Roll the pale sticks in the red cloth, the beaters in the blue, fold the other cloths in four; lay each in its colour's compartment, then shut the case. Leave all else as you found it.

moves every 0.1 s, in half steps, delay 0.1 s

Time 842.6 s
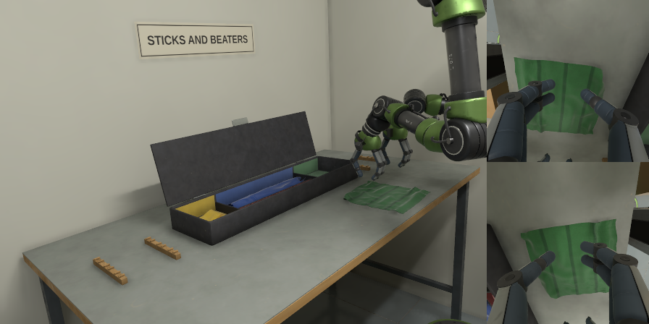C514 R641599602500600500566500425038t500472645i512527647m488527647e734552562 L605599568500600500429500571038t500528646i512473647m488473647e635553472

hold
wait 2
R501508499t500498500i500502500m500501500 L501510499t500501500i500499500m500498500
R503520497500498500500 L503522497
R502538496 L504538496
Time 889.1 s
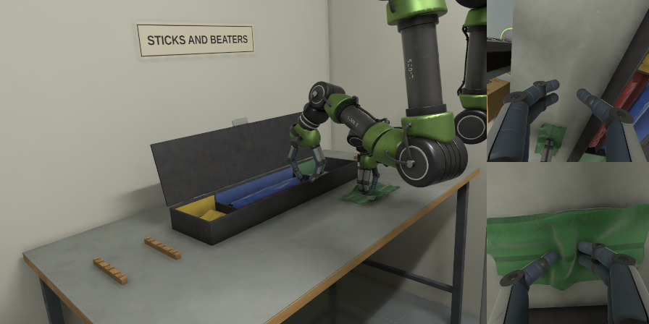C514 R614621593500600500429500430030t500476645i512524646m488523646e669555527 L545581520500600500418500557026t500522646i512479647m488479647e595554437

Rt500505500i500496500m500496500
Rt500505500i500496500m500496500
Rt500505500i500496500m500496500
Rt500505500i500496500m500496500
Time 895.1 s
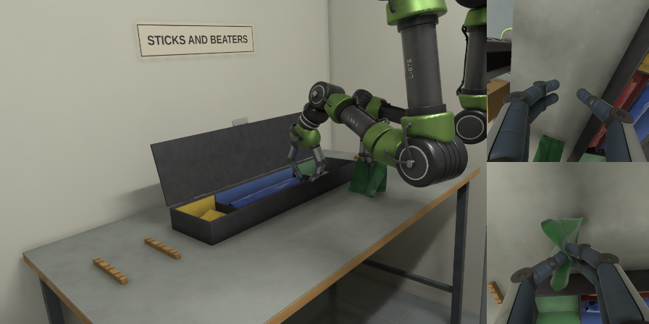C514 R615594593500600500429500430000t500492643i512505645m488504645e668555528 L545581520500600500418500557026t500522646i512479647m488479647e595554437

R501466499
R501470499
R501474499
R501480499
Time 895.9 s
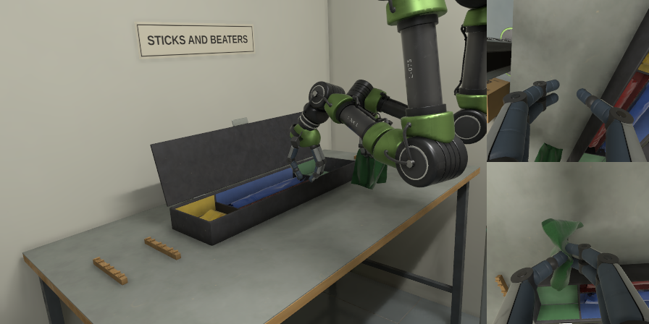C514 R615587593500600500429500430000t500492643i512505645m488504645e667555529 L545581520500600500418500557026t500522646i512479647m488479647e595554437

hold
hold
hold
R501498501
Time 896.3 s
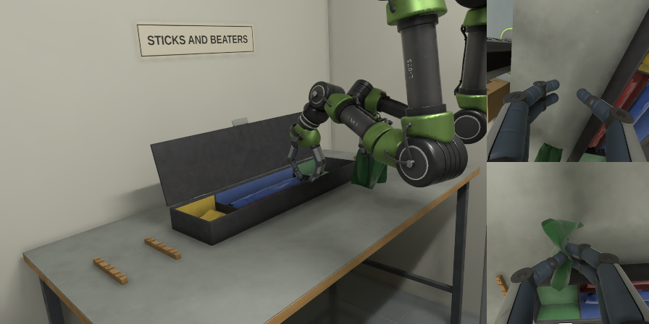C514 R615587593500600500429500430000t500492643i512505645m488504645e667555529 L545581520500600500418500557026t500522646i512479647m488479647e595554437

R504494507
R507488517 L500496497
R514480531
R519474542 L501494499
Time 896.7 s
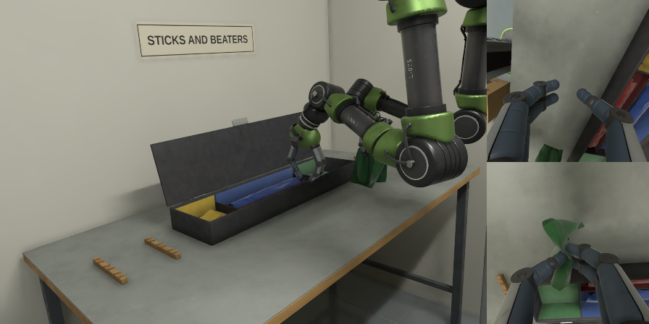C514 R615586595500600500429500430000t500492643i512505645m488504645e666555530 L545581520500600500418500557026t500522646i512479647m488479647e595554437

R521472548 L501492499
R521472551 L501492499
R521470551 L501492499
R521470551 L501492499
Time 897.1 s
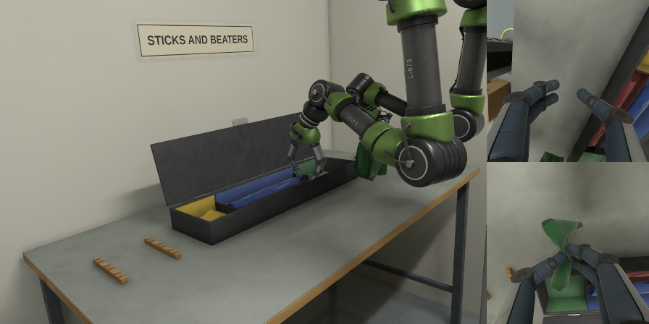C514 R619581604500600500429500430000t500492643i512505645m488504645e663555534 L545580520500600500418500557026t500522646i512479647m488479647e595554437

R521470551 L501492499
R521470551 L501492499
R522470552 L501492499
R520470552500502500500 L501492499
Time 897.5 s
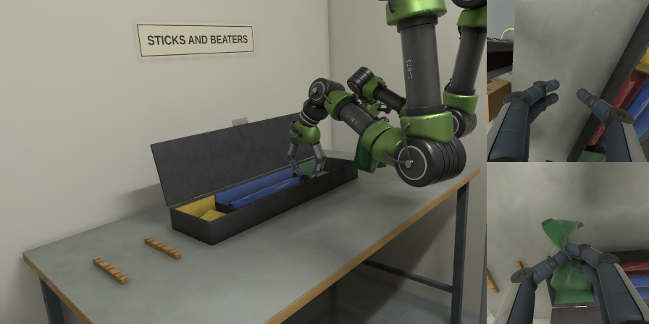C514 R622576613500600500429500430000t500492643i512505645m488504645e659554539 L545579520500600500418500557026t500522646i512479647m488479647e595554438

R517472555 L501492499
R512474556 L500492497
R508476560 L500492497
R501478561 L500494497
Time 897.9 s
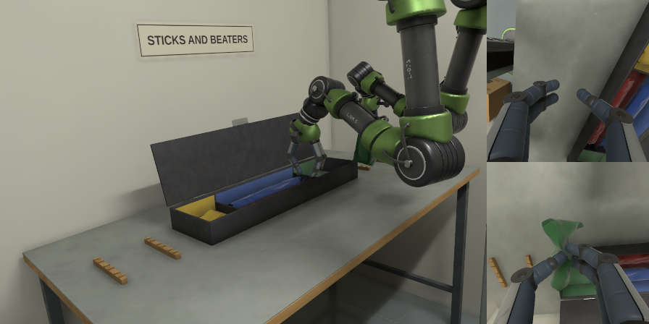C514 R624572622500600499428499430000t500492643i512505645m488504645e657553544 L545578520500600500418500557026t500522646i512479647m488479647e594554438

R493482562 L501494499
R488488562 L501492499
R483490563501502499500 L501492499
R481492563 L501492499
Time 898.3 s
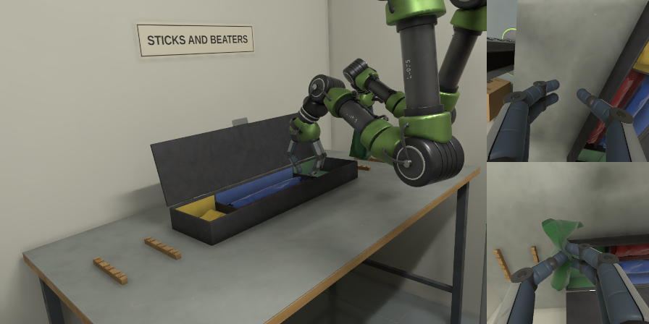C514 R623570634500600499428499431000t500492643i512505645m488504645e651550556 L545576520500600500418500557026t500522646i512479647m488479647e594554438

R479492564 L501492499
R479492564 L500492497
R481492563 L500492497
R479492561 L500492497
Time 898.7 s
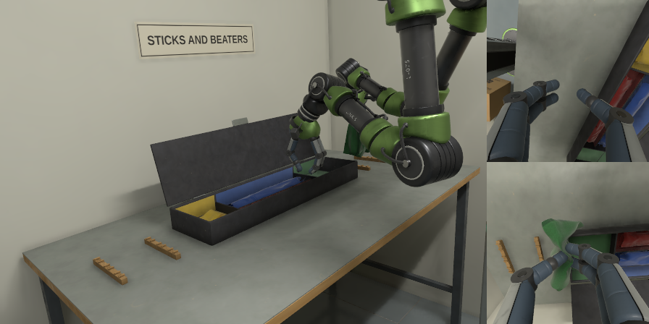C514 R619569646501600499428500431000t500492643i512505645m488504645e646545565 L545575520500600500418500557026t500522646i512479647m488479647e594554439

R479492561 L501492499
R478492562 L501492499
R478492562501502501500 L501492499
R478492562
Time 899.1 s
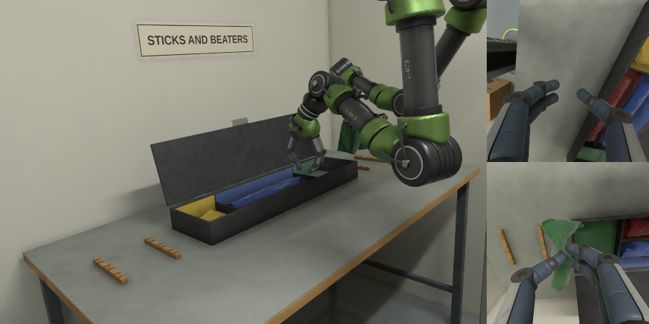C514 R615568657500600499427500431000t500492643i512505645m488504645e642540573 L545574520500600500418500557026t500522646i512479647m488479647e594554439

R478492562 L500494497
R479492561 L500494497
R484494551 L500492497
R488494540
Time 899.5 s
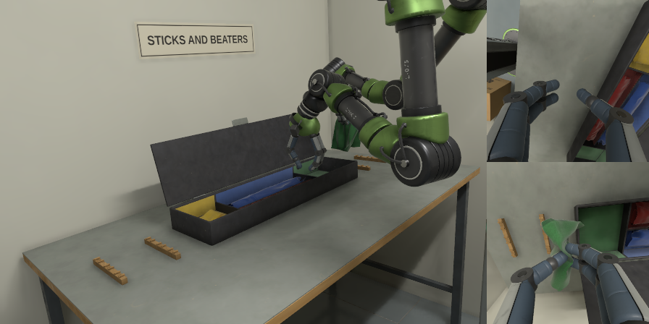C514 R611567667500600499427500432000t500492643i512505645m488504645e639532582 L545573520500600500418500557026t500522646i512479647m488479647e594554440

R493496522
hold
hold
hold
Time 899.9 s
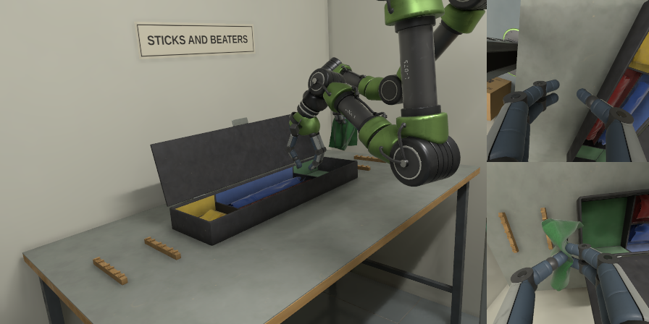C514 R610567670500600500427500432000t500492643i512505645m488504645e638530584 L545573520500600500418500557026t500522646i512479647m488479647e593554440

hold
hold
hold
R497496497
hold
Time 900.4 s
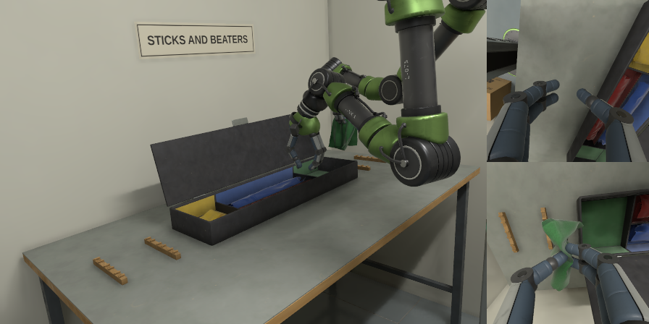C514 R610567670500600500427500432000t500492643i512505645m488504645e638530584 L545573520500600500418500557026t500522646i512479647m488479647e593554440

hold
hold
hold
hold
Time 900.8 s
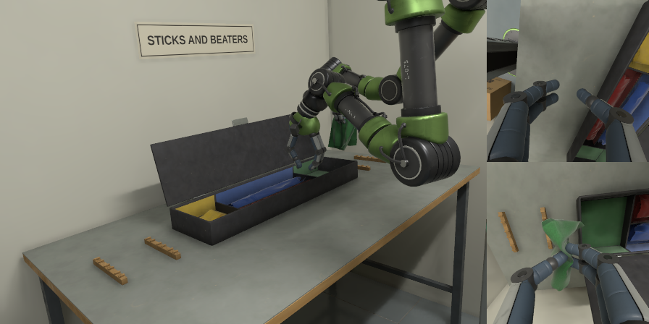C514 R610566670500600500427500432000t500492643i512505645m488504645e637530584 L545573520500600500418500557026t500522646i512479647m488479647e593554440

hold
hold
hold
hold
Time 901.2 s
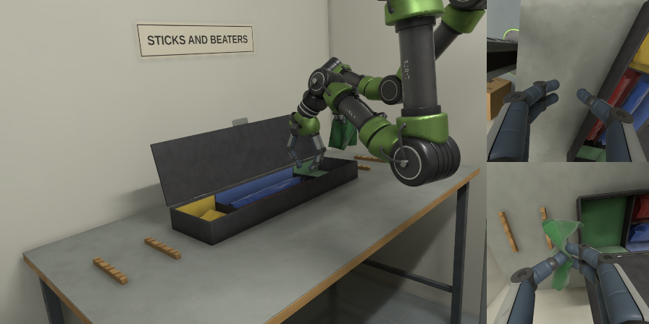C514 R610566670500600500427500432000t500492643i512505645m488504645e637530584 L545573520500600500418500557026t500522646i512479647m488479647e593554440

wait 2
R505498503
R507498507
R509498513
R508498515
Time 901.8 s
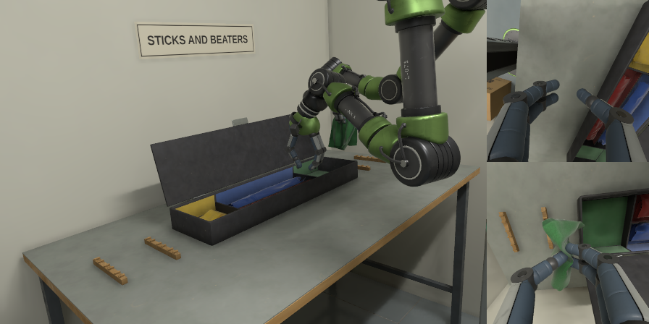C514 R611566672500600500427500432000t500492643i512505645m488504645e638529585 L545573520500600500418500557026t500522646i512479647m488479647e593554440

R509498513
R508498512
R507498507
hold
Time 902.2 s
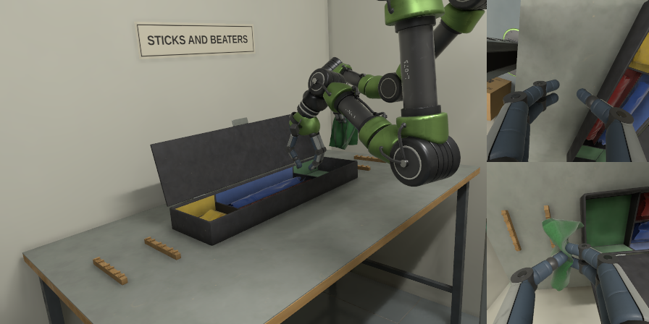C514 R612566674500600500427500432000t500492643i512505645m488504645e638528587 L545573520500600500418500557026t500522646i512479647m488479647e593554440

hold
hold
hold
hold
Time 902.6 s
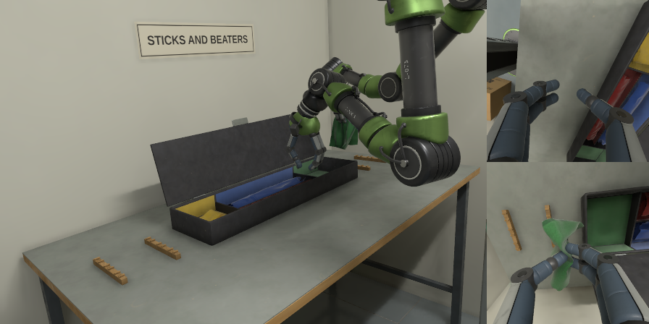C514 R612567674500600500427500432000t500492643i512505645m488504645e638528587 L545573520500600500418500557026t500522646i512479647m488479647e593554440

hold
R500502497 L501504499
R500514497e499516501 L501516499e499518501
R500534497e499534501 L500534497e499536501
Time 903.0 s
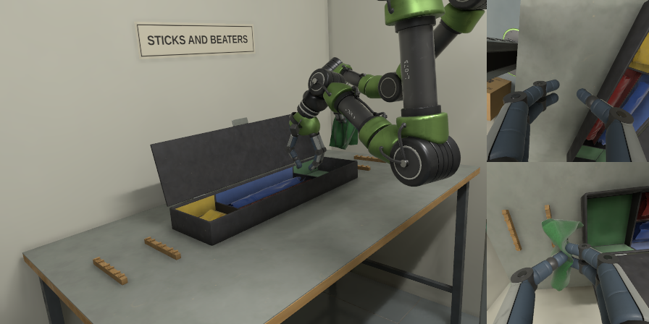C514 R612567674500600500427500432000t500492643i512505645m488504645e638528587 L545573520500600500418500557026t500522646i512479647m488479647e593554440

R500552497e499550501 L500552497e500550500
R501560499e500552500 L500562497e501554499
R500558500e500552500 L501560499e501552499
R500554497e499552501 L500556497e500552500
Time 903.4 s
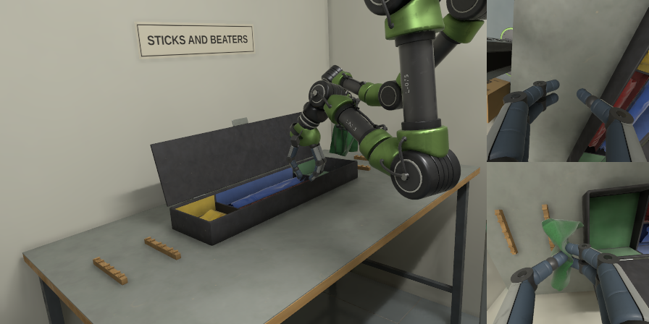C514 R612576675500600500427500432000t500492643i512505645m488504645e638535587 L545582520500600500418500557026t500522646i512479647m488479647e594561439

R500550497e499550501 L500552497e499552501
R500546497e499550501 L500548497e498552504
R500534497e498546504 L501536499e495552510
hold
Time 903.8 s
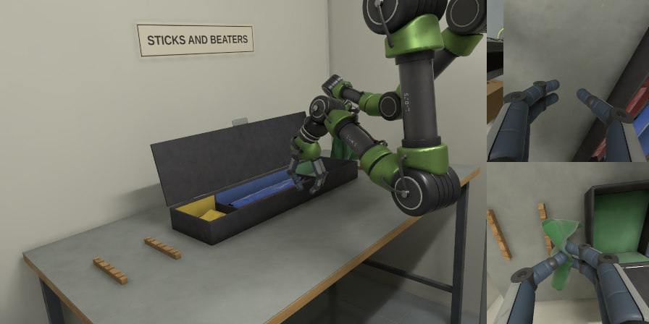C514 R612585674500600500427500432000t500492643i512505645m488504645e638544587 L545591520500600500418500557026t500522646i512479647m488479647e594570439

hold
R501498499
hold
hold
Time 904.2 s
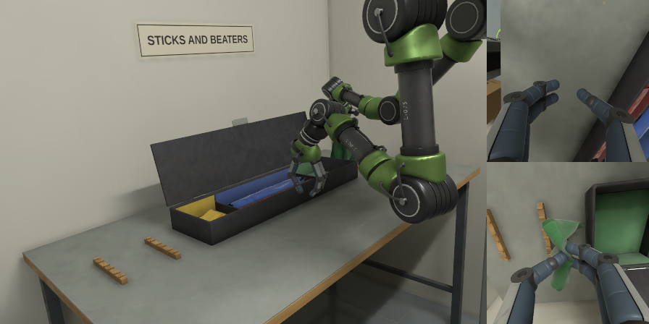C514 R612586675500600500427500432000t500492643i512505645m488504645e638548587 L545593520500600500418500557026t500522646i512479647m488479647e593574440

L500500497
hold
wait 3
R496500493501500499500
R492504488503500497500
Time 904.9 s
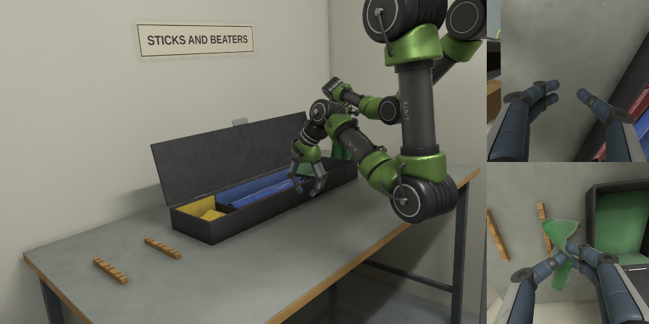C514 R612586675500600500427500432000t500492643i512505645m488504645e638548587 L545593520500600500418500557026t500522646i512479647m488479647e593574440

R485508484506500495500
R481510479509500492500
R477512477509500492500
R476514476508500491500
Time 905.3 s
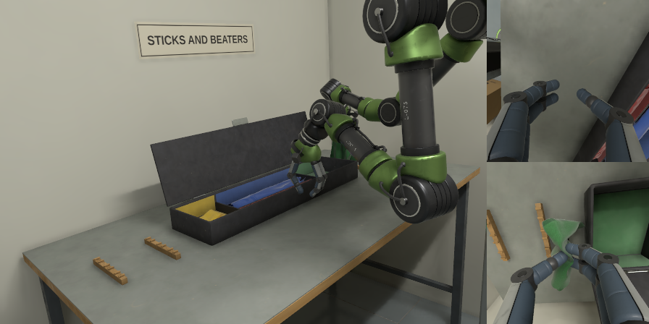C514 R609588672503600503427505432000t500492643i512505645m488504645e636550584 L545593520500600500418500557026t500522646i512479647m488479647e593574440

R477514477508500491500
R477514477509500489500
R479516476510500491500
R477516475509500492500
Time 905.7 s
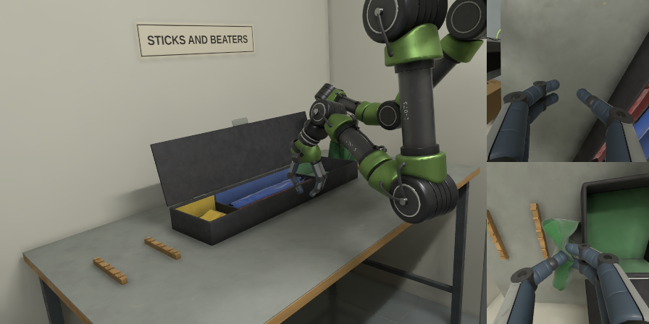C514 R606591669509599508428512432000t500492643i512505645m488504645e634552580 L545593520500600500418500557026t500522646i512479647m488479647e593574440

R479514476509500492500
R477514477507500493500
R479516479506500492500
R480516478506500492500
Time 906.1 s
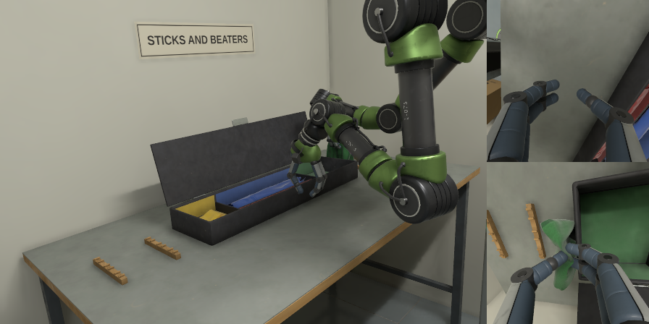C514 R602594665513598513428519433000t500492643i512505645m488504645e632553576 L545593520500600500418500557026t500522646i512479647m488479647e593574440

R481516479506500492500
R480516478507500493500
R481516479506500495500
R481516479506500495500
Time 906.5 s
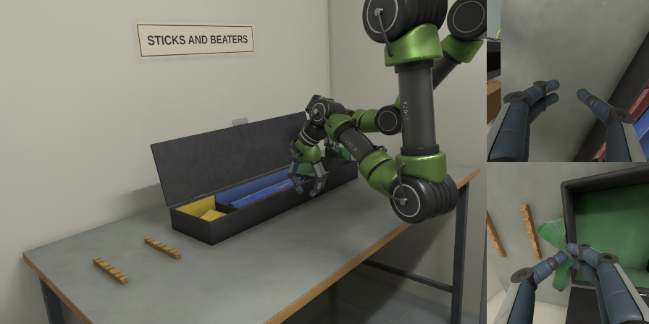C514 R598597662518597517429525434000t500492643i512505645m488504645e630554573 L545593520500600500418500557026t500522646i512479647m488479647e593574440

R483516481506500495500
R481516482506500495500
R480516480506500495500
R480516480505500493500
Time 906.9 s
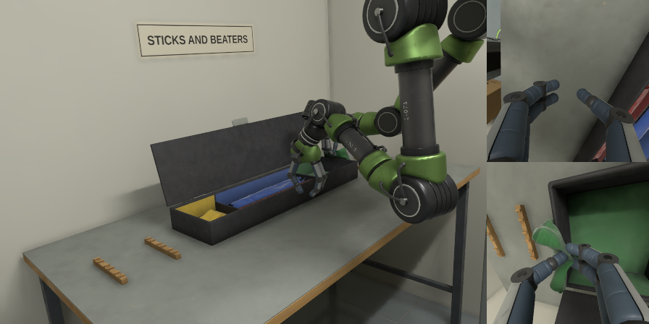C514 R596599659521596520430529435000t500492643i512505645m488504645e629555572 L545593520500600500418500557026t500522646i512479647m488479647e593574440

R481516479505500493500
R483516481506500495500
R483516481504500496500
R483516481504500496500
